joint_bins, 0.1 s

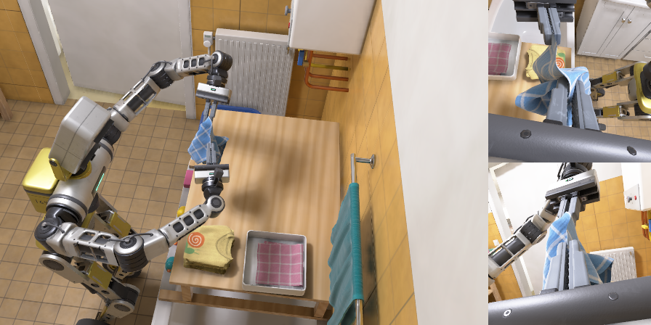R joints 108 14 -107 70 -140 -55 74, 467 137 1235, -25 94 22, 97 26 0, 2. L joints 125 53 -92 68 -30 100 -56, 436 231 1258, -5 -77 -64, -100 7 0, 8. Torso joints 370. Base. Camera 720 -892 2484, -8 62 -78, 98 18 4

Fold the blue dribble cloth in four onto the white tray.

128 128 128 128 128 128 128 0 128 128 128 128 128 128 128 12 128 128 128 128
